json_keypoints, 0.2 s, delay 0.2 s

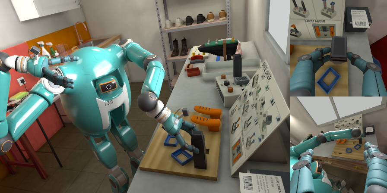R 295 -225 445, 54 76 -37, 68 -65 -34, 126, tips 0 -75 146, 12 74 147, -12 74 147. L 669 -44 126, 60 27 -75, 40 -92 0, 39, tips 0 29 145, 12 -27 146, -12 -27 146. Base. Camera 1030 -527 644, -69 57 -44, 70 69 -20
{"right": {"points": [230.8, -315.7, 489.5, 245.2, -177.4, 469.6, 344.9, -272.0, 420.1], "thumb": [0.0, -74.9, 145.6], "index": [11.5, 73.6, 146.7], "middle": [-11.5, 73.6, 146.7]}, "left": {"points": [596.6, -76.1, 216.7, 680.6, -70.9, 126.3, 656.9, -17.1, 126.5], "thumb": [0.0, 28.7, 145.0], "index": [11.5, -27.1, 146.5], "middle": [-11.5, -27.2, 146.5]}, "base": [0.0, 0.0, 0.000]}

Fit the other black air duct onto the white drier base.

{"right": {"points": [230.8, -315.5, 489.7, 245.2, -177.2, 469.9, 344.8, -271.8, 420.3]}, "left": {"points": [598.7, -75.5, 214.7, 680.8, -65.7, 124.3, 660.8, -20.6, 124.5], "thumb": [0.0, 21.8, 145.0], "index": [11.5, -19.6, 146.5], "middle": [-11.5, -19.8, 146.5]}, "base": [-0.2, -0.1, 0.000]}
